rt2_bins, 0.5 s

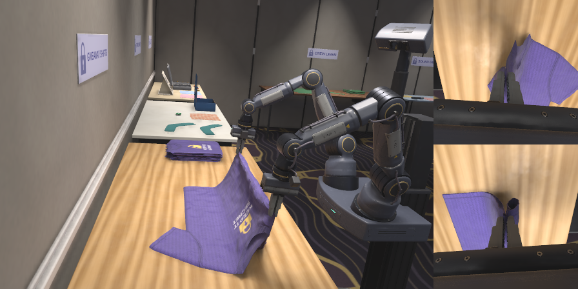R 521 -306 206, 11 1 -99, -99 0 -11, 4. L 521 325 206, 11 -1 -99, 99 0 11, 5. Base. Camera 855 1326 718, -13 -95 -28, -99 11 8

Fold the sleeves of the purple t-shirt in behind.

0 98 129 93 128 115 128 241 98 128 94 128 116 130 239 128 128 128
